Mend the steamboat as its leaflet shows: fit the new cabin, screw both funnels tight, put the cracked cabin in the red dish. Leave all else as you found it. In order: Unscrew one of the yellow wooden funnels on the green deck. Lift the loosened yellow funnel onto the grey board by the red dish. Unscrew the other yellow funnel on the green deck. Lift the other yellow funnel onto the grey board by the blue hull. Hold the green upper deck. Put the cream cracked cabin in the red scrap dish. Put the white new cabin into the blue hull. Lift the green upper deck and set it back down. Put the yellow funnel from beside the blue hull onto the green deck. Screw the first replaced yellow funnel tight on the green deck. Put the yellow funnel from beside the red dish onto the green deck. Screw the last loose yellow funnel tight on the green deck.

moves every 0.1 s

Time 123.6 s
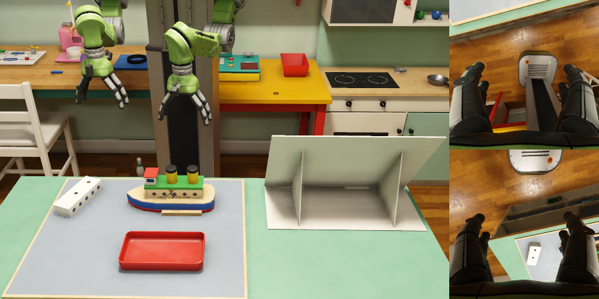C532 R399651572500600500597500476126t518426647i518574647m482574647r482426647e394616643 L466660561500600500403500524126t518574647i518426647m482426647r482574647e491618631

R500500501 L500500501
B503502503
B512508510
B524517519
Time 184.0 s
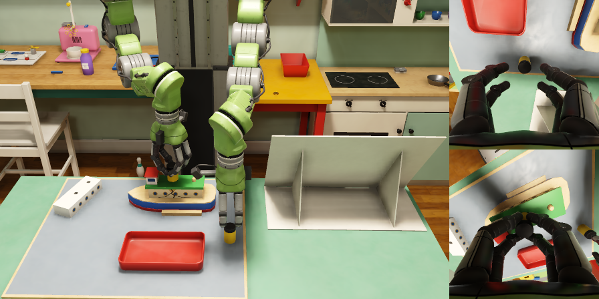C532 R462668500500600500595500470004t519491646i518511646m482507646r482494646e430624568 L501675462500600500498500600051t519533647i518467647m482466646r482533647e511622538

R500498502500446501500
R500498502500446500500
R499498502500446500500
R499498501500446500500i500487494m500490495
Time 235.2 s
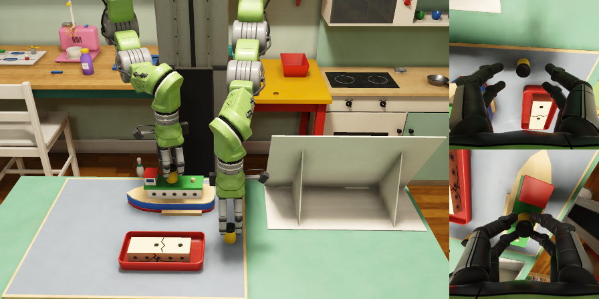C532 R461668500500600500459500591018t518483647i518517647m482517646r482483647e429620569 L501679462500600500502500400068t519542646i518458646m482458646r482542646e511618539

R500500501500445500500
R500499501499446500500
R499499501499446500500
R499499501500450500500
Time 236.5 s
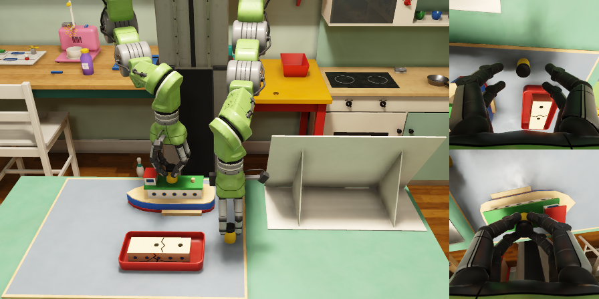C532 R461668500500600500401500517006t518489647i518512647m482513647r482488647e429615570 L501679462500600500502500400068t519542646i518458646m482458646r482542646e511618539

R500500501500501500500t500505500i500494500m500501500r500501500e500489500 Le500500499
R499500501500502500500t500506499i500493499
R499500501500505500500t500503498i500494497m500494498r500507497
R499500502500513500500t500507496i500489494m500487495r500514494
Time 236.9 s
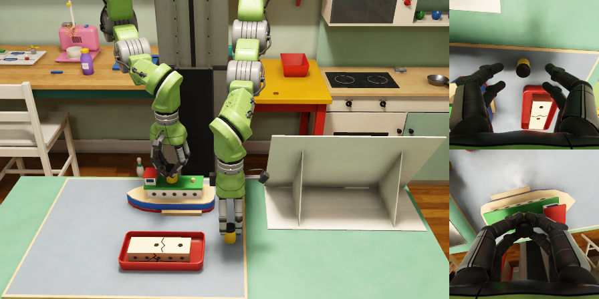C532 R461668500500600500403500523000t519492647i518508647m482513647r482489647e429613570 L501679462500600500502500400068t519542646i518458646m482458646r482542646e511618539

R500499502500523500500t500510495i500485492m500482493r500519492
R500499501500537500500
R500499501500549500500t499509496i500485493m500484493r500518492
R500499501499555500500t499509495i500484492m500483492r500519491
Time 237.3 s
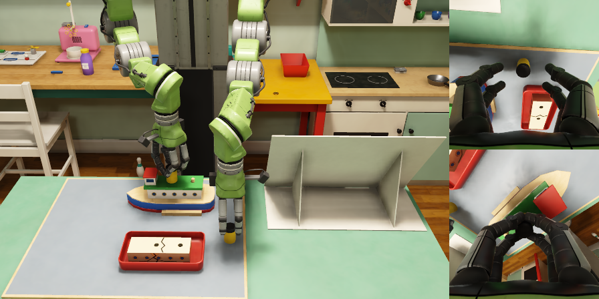C532 R461668500500600500431500573000t519495646i518507646m482509646r482492646e429615569 L501679462500600500502500400068t519542646i518458646m482458646r482542646e511618539

R500499501500557500500t499511494i500482490m500482491r500520490
R500499501500557500500t499512494i500480489m500480490r500522489
R500498501500557500500
R500498501500557500500
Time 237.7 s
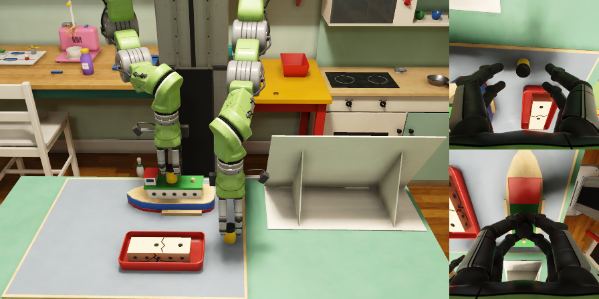C532 R461669500500600500508500600000t520495645i518507646m482508645r482493646e429620569 L501679462500600500502500400068t519542646i518458646m482458646r482542646e511618539

R500499501500557500500
R500499501500556500500
R500499501500556500500
R500499501500557500500
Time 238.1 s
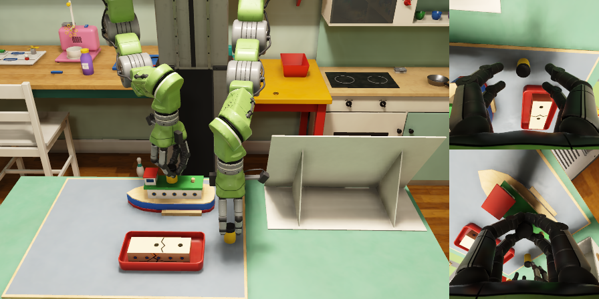C532 R461669500500600500579500562000t520495645i518507646m482508645r482493646e430624568 L501679462500600500502500400068t519542646i518458646m482458646r482542646e511618539

R500499501500557500500
R500499501500557500500
R499498501500556500500e501505496
R499498501500556500500
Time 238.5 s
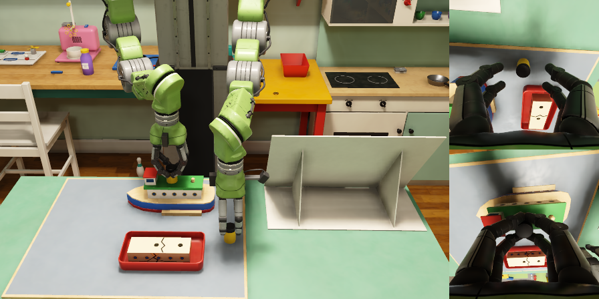C532 R461669500500600500599500484000t520495645i518507646m482508645r482493646e430627568 L501679462500600500502500400068t519542646i518458646m482458646r482542646e511618539

R499499501500557500500
R500499501500557499500
R500499501500557500500e500502498 Le500500498
R500499501500557500500
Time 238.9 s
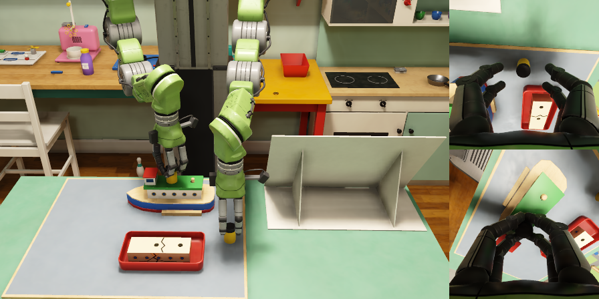C532 R461669500500600500554500416000t520495645i518507646m482508645r482493646e430630567 L501679462500600500502500400068t519542646i518458646m482458646r482542646e511618539

R500499501500556500500e500500499 Le500500498
R500498501500556500500
R500498501500553500500 L500499501
R500498501499534500500
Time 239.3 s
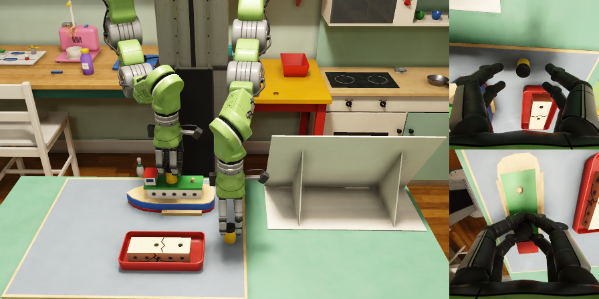C532 R461669500500600500481500402000t520495645i518507646m482508645r482493646e431631566 L501679462500600500502500400068t519542646i518458646m482458646r482542646e511619539

R499498501499513500500
hold
hold
R500498501
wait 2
R500497502
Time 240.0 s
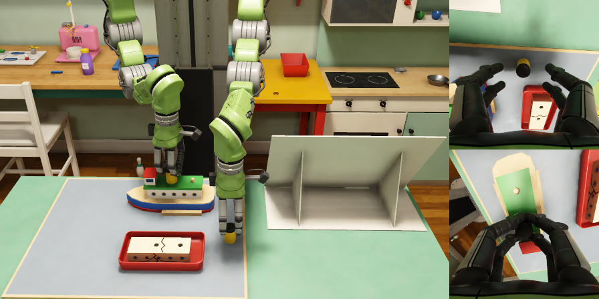C532 R461669500500600500476500403000t520495645i518507646m482508645r482493646e431632566 L501679462500600500502500400068t519542646i518458646m482458646r482542646e511619539

hold
R500497501
hold
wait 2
R500497501500498500500t499510495i500482491m500484492r500519490
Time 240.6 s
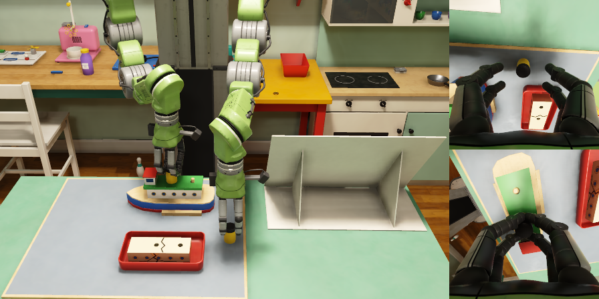C532 R461669500500600500476500403000t520495645i518507646m482508645r482493646e431632566 L501679462500600500502500400068t519542646i518458646m482458646r482542646e511619539

R500497501500496500500t499501498i500493496m500494496r500508495
R500497501500492500500t499491500i500505499m500505500r500495499
R500498502500487500500t499488501i500510500m500509501r500491500
R500497502500478500500t499488502i500511501m500510502r500491501
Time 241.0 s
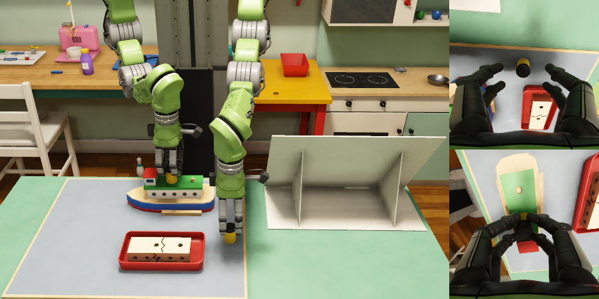C532 R461668500500600500491500400012t519486646i518513646m482514646r482486646e431631566 L501679462500600500502500400068t519542646i518458646m482458646r482542646e511619539

R500499502500468500500i500509501m500508501r500492500
R500500501500458500500t500498501i500503501m500503501r500497501
R499500501500451500500t500501500i500499500m500499500
R499500501500448500500i500498500r500501500
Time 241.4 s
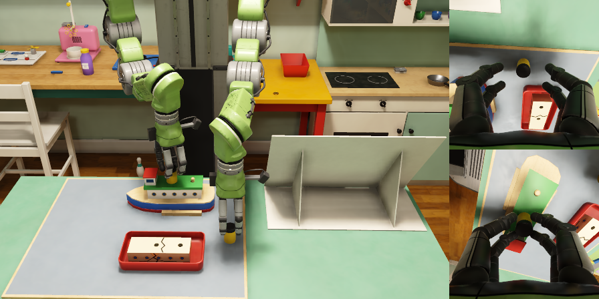C532 R461668500500600500552500415020t519482647i518518647m482518647r482482647e430629567 L501679462500600500502500400068t519542646i518458646m482458646r482542646e511619539

R500499501500447500500m500499500
R500499501500447500500
R500499501500447500500
R499500501500447500500
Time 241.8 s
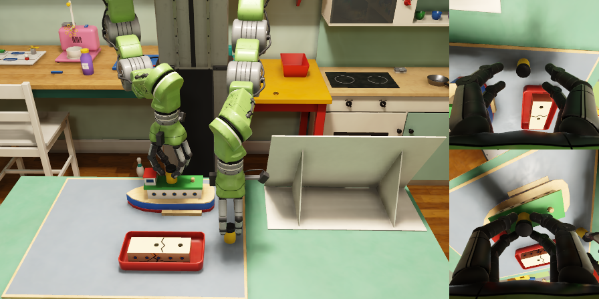C532 R461668500500600500597500476018t519483647i518517646m482517647r482483646e430626568 L501679462500600500502500400068t519542646i518458646m482458646r482542646e511619539

R500499501500448500500
R500499501500447500500
R500499501500447500500
R499500502499447500500
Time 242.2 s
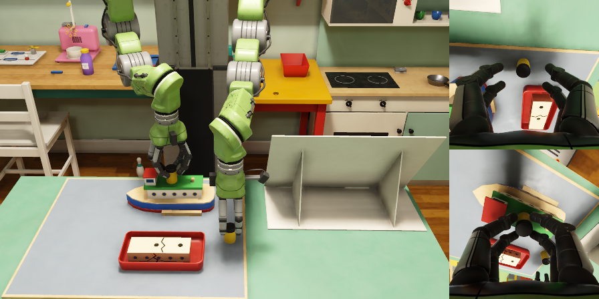C532 R461668500500600500586500551018t519483647i518517646m482517647r482483646e430623568 L501679462500600500502500400068t519542646i518458646m482458646r482542646e511619539

R500499501499447500500
R500499501500447500500
R500499501500447500500
R499499501500448500500
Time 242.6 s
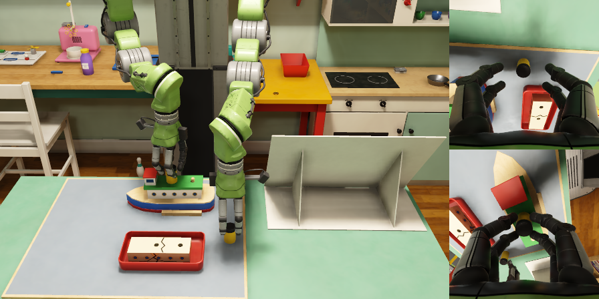C532 R461668500500600500526500597018t519483647i518517646m482517647r482483646e429620569 L501679462500600500502500400068t519542646i518458646m482458646r482542646e511619539

R500499501500448500500
R500499501499447500500
R500499501499447500500
R499499502500447500500
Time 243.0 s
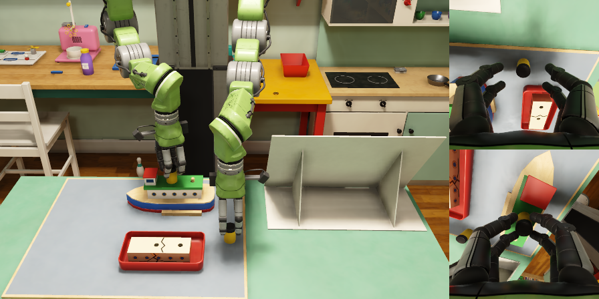C532 R461668500500600500451500587018t519483647i518517646m482517647r482483646e429616570 L501679462500600500502500400068t519542646i518458646m482458646r482542646e511619539

R500499501500447500500
R500499501500447500500
R500499501500447500500
R499499501500447500500e500498500
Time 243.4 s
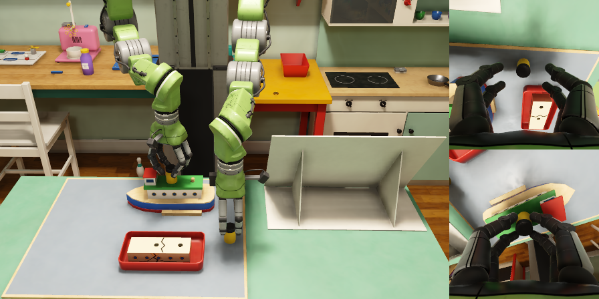C532 R461668500500600500404500527018t519483647i518517646m482517647r482483646e429613570 L501679462500600500502500400068t519542646i518458646m482458646r482542646e511619539

R499499501500447500500
R500499501500448500500e500500500
R500499501500451499500e500503499 Le500496499
R500499501500468499500
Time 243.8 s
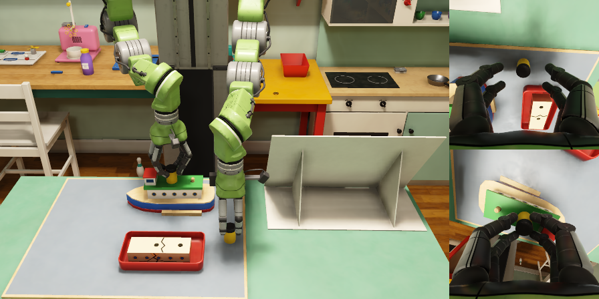C532 R461668500500600500410500457018t519483647i518517646m482517647r482483646e429613570 L501679462500600500502500400068t519542646i518458646m482458646r482542646e511619539

R500499501
hold
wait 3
R499500501
hold
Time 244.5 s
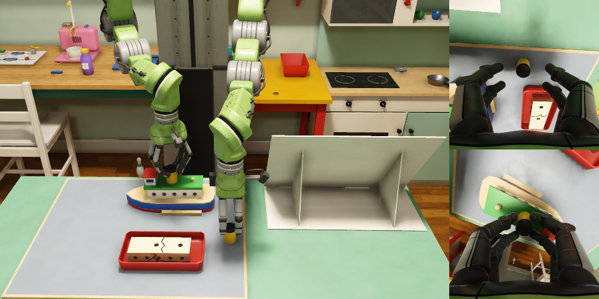C532 R461668500500600500411501454018t519483647i518517646m482517647r482483646e429613570 L501679462500600500502500400068t519542646i518458646m482458646r482542646e511618539

hold
R500500501
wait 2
Rt500505500i500495500m500494500r500505500 L500504502t500494500i500506500m500506500r500494500
L499510502t500489500i500511500m500512500r500489500
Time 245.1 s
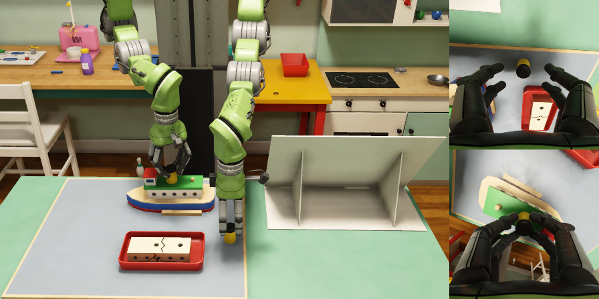C532 R461668500500600500411501454014t519485647i518515647m482515647r482485647e429613570 L501681462500600500502500400063t519539646i518460646m482460646r482540647e511618539

Rt500505500i500495500m500494500r500505500 L499515502t500488500i500512500m500512500r500488500
R500499501500501500500t500505500i500495500m500494500r500505500 L499516501t500488500i500512500m500512500r500488500
Rt500501500i500499500m500494500r500505500 L500515501t500489500i500512500m500511500r500488500
R500500501500501500500m500499500r500502500 L500512501t500497499i500504499m500504499r500496499
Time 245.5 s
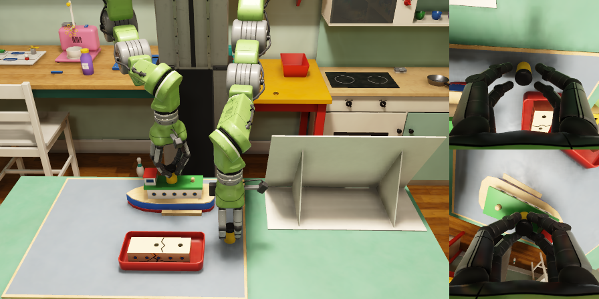C532 R461668500500600500411501454008t519488647i518512647m482510648r482489647e429613570 L501687462500600500502500400033t519524647i518475646m482475646r482525647e511620539

R500500501499502500500t500508496i500489495m500489494r500510495 Lt500491498i500513497m500513497r500487497
R500500501499504500500t500514494i500481491m500481490r500517491 Lt500497500i500503500m500503500r500496500
R500499501500512500500t500514494i500480491m500480490r500518491 Lt500497499i500505499m500504499r500495499
R500499501500523500500 Lt500490497i500514496m500513496r500486496
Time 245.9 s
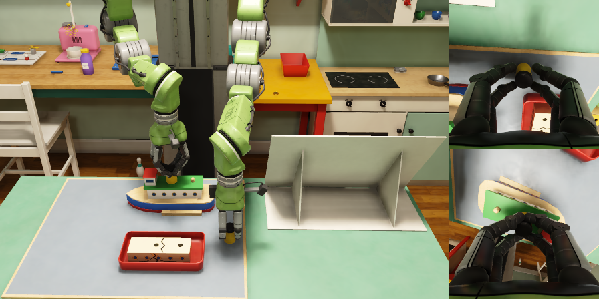C532 R461668500500600500406500467000t520494645i518508645m482506645r482492645e429614570 L501688462500600500502500400023t519520645i518481645m482481645r482519645e511621539

R500498501500537500500t498511494i500482491m500481490r500518491 L500500501t500499500i500501500m500501500r500498500
R500498501500547500500t498512494i500479490m500479489r500520490 Lt500495499i500507498m500508498r500492498
R500499501500552500500t498511495i500482491m500482490r500518491 Lt500507503i500490504m500492504r500510504
R501499501500553500500t498512494i500479490m500480489r500521490 Li500493503m500493503r500508503
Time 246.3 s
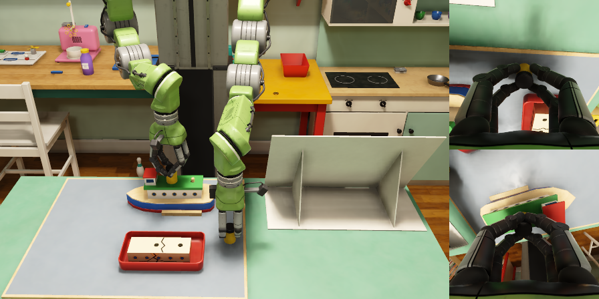C532 R461668500500600500406500534000t520495645i518507645m482505645r482492645e429617570 L501689462500600500502500400018t519518646i518483645m482484645r482516646e511621539

R500499501500553500500t498514492i500477487m500477486r500523487
R500499501500553500500t498515491i500475486m500476485r500525486 Lr500503500
R500499500500553500500t498515492 Li500499500
R500499500500553500500m500476486
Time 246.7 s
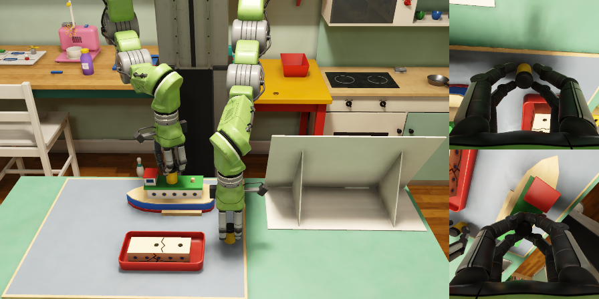C532 R461668500500600500456500590000t520495645i518507645m482505645r482492645e429621569 L501689462500600500502500400026t519521647i518479647m482479647r482521647e511621539

R500499501500553500500
R499499501500553500500
R499499501500553500500
R499499501500553500500
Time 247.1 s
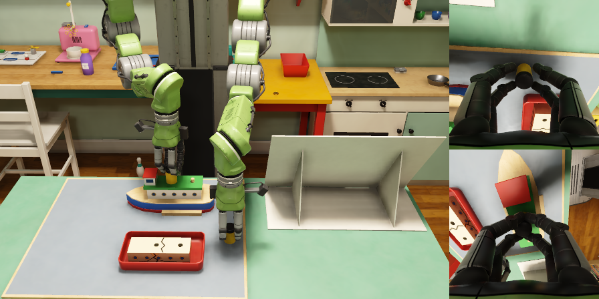C532 R461668500500600500532500595000t520495645i518507645m482505645r482492645e430625568 L501689462500600500502500400026t519521647i518479647m482479647r482521646e511621539

R499499501500553500500
R500499501500553500500
R500499501500553500500
R500499501500553500500
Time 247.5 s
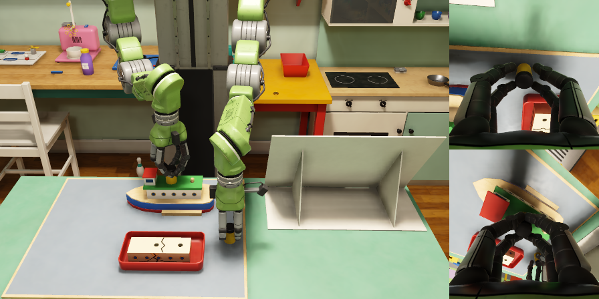C532 R461669500500600500589500545000t520495645i518507645m482505645r482492645e430628567 L501689462500600500502500400026t519521647i518479647m482479647r482521646e511621539

R499499501500553500500e501504496
R499499501500553500500e500501497
R500499502500553500500e500500498
R500499502500553500500e500500498
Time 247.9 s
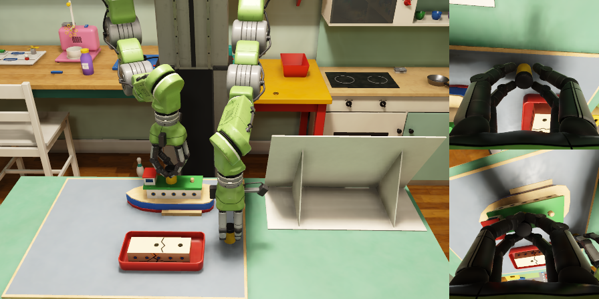C532 R461669500500600500595500470000t520495645i518507645m482505645r482492645e430629567 L501689462500600500502500400026t519521647i518479647m482479647r482521646e511621539

R500499502500553500500e500500499 L499499502
R500499501500553500500e500500498
R500499501500553500500e500500498
R500499502499553500500e500500499
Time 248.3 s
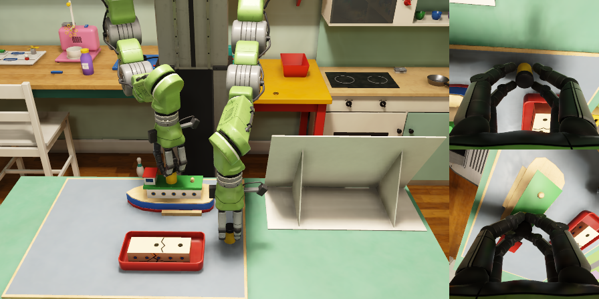C532 R461669500500600500547500412000t520495645i518507645m482505645r482493645e430630567 L501689462500600500502500400026t519521647i518479647m482479647r482521646e511621539

R500499501499553500500e500500499
R500499501500550499500
R501499501500533499500
hold
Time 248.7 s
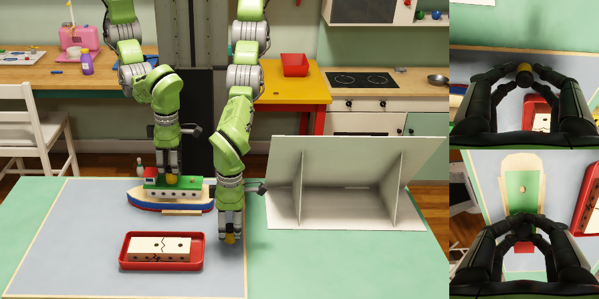C532 R461669500500600500495500400000t520495645i518506645m482505645r482493645e430630567 L501689462500600500502500400026t519521647i518479647m482479647r482521646e511621539

hold
hold
Rt499512493i500479488m500479487r500521488 Lt500494500i500506500m500505500r500495500
Rt499501498i500493495m500493495r500508495
Rt499488501i500509500m500510500r500492500 Lt500494500i500506500m500505500r500495500
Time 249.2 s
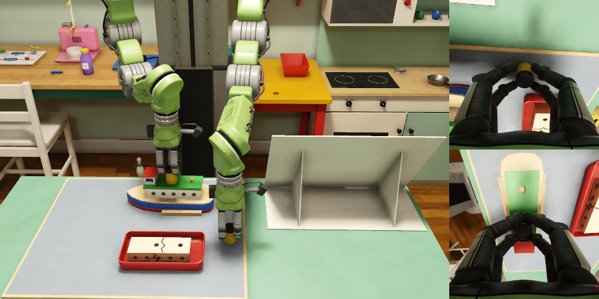C532 R461669500500600500495500400000t520495645i518506645m482505645r482493645e431630567 L501689462500600500502500400018t519517647i518483647m482482647r482518647e511621539

R501498502t499484502i500515502m500516502r500486502 Lt500494500i500506500m500505500r500495500
Rt499484502i500517502m500518502r500484502 Lt500494500i500506500m500505500r500495500
Rt498491501i500514502r500485502 Lt500494500i500506500m500505500r500495500
Rt499498501i500504501m500504501r500495501 Lt500494500i500506500m500506500r500495500
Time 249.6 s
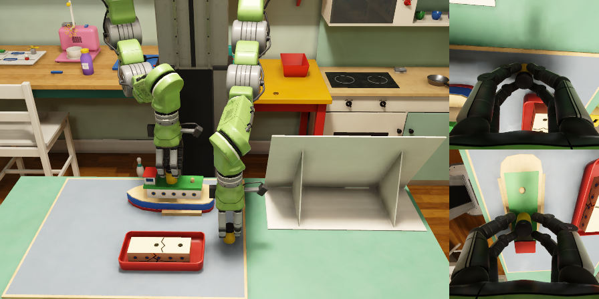C532 R461668500500600500493500400028t519477646i518522646m482522646r482478646e430630567 L501689462500600500502500400005t519510647i518489647m482487647r482513647e511621539

Rt499501500m500499500r500500501 Lt500494500i500501500m500501500r500500499
Rt500502500i500498500r500503500 Lt499495497i500508496m500508496r500492496
Lt499491494i500516492m500516492r500484493
Lt499487492i500522488m500522489r500478490
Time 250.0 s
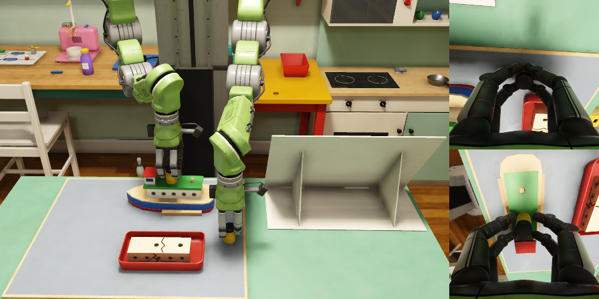C532 R461669500500600500492500400027t518479647i518522647m482521647r482478647e430631567 L501689462500600500502500400000t519506646i518493646m482489646r482511646e511621539

hold
Ri500499500 L500495501r500482491
L500487501r500482491
R500495501 L499476501
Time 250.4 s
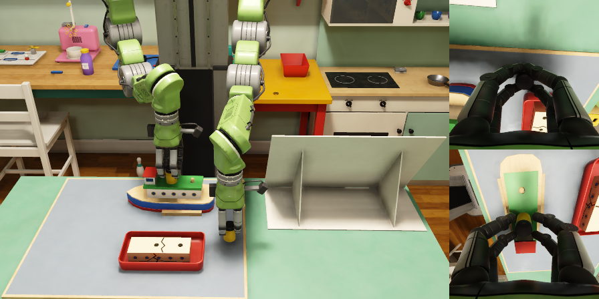C532 R461669500500600500492500400026t518479647i518521647m482521647r482479647e430631567 L501687462500600500502500400000t520505645i518493645m482493645r482508645e511621539

R500488501 L498465501
R499482501500498500500 L494456503
R497477502500495500500 L488450506
R493479504500488501500 L482454508501499500500
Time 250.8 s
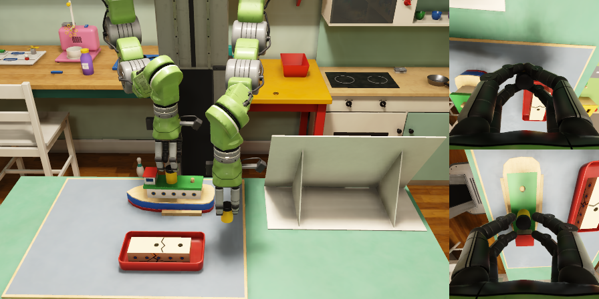C532 R461662500500600500495500400026t518479647i518521647m482521647r482479647e431626566 L498670463500600499502499400000t520505645i518493645m482493645r482508645e510616540

R488484506500479501500 L476464511501497500500
R484489508500468500500 L475477512501489500500
R479491509500459500500 L477488512501477500500
R476494511500454500500 L480494512501466500500
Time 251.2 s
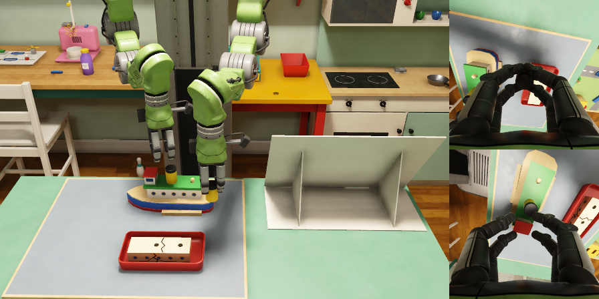C532 R454656503500600499538499408026t518479647i518521647m482521647r482479647e427621571 L489659467500600499519499402000t520505645i518493645m482493645r482508645e506613541

R475496512501452501500 L483498512501457500500
R475497512500451501500 L486499512500452500500
R475498512500450501500 L487500513500450500500
R475499512500450501500 L489500513501450500500
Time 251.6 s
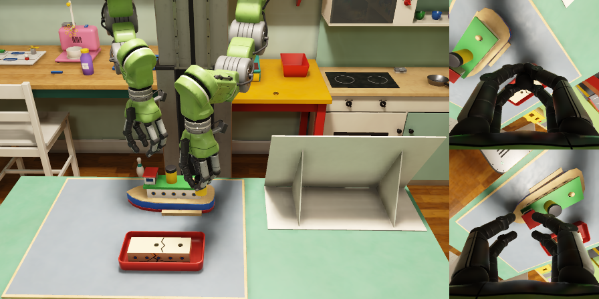C532 R443655507500600499589499455026t518479647i518521647m482521647r482479647e423617579 L482658472500600499576500435000t520505645i518493645m482493645r482508645e503617544

R474500512501451501500e493494514 L490499512501450500500
R474500512501451501500e494500513 L492499512500449500500e498504506
R475500511500451501500e495503512 L493499513500449500500e499500509
R477500511500455501500e496501512 L494499514500449500500
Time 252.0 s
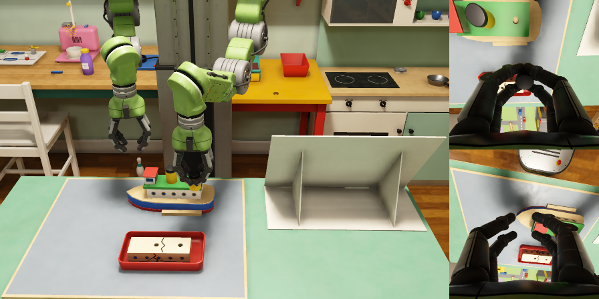C532 R432655512500600499597500525026t518479647i518521647m482521647r482479647e420616585 L478658477500600500600500503000t520505645i518493645m482493645r482508645e502619547

R480500511500461501500e497501510 L495500515500449500500
R482499510501471501500 L496500515500450500500
R484499508501481500500 L496499515500450500500
R488500506500490500500e499503504 L497499517500450500500
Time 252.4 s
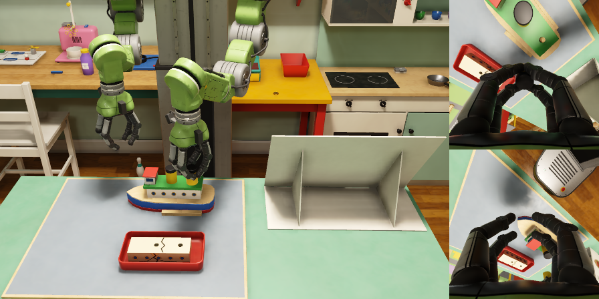C532 R424655516501600500576500564026t518479647i518521647m482521647r482479647e419615589 L476658483500600500571500570000t520505645i518493645m482493645r482508645e502624551

Re500506501 L498500518500450500500
R499499502 L498500519500455501500
L499501520500461501500
L500504522501470500500
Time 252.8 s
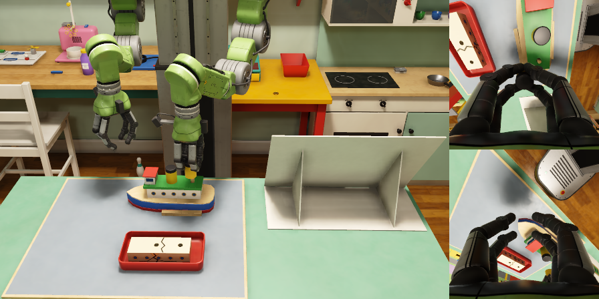C532 R423655516500600500574500567026t518479647i518521647m482521647r482479647e419616590 L475659491500600500513500599000t520505645i518493645m482493645r482508645e503624557

L500507526501481500500
L500511523500490500500
L500514514
L500512505
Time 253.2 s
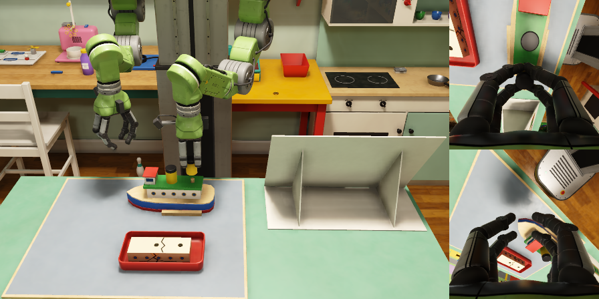C532 R423655517500600500575500567026t518479647i518521647m482521647r482479647e419616590 L475663499500600499494501600000t520505645i518493645m482493645r482508645e505628565

hold
hold
hold
hold
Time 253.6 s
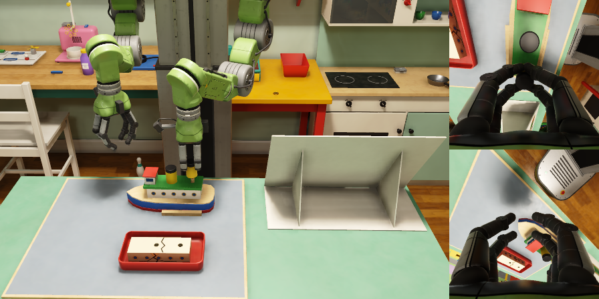C532 R423655516500600500575500567026t518479647i518521647m482521647r482479647e419616590 L475665499500600500495500600000t520505645i518493645m482493645r482508645e505629565

hold
L501502501500487500500
Re500501499 L501504501500475500500e501500501
L501505501500479500500e501500501
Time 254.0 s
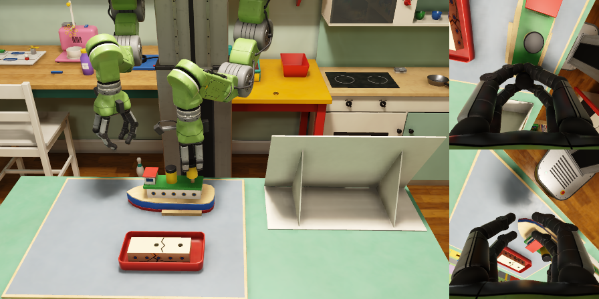C532 R423655516500600500575500567026t518479647i518521647m482521647r482479647e419616590 L475666499500600500477500597000t520505645i518493645m482494645r482508645e505630565

L501505501500489500500e501502501
L500506501e501504501
L500505501500501500500
L500503502500510500500
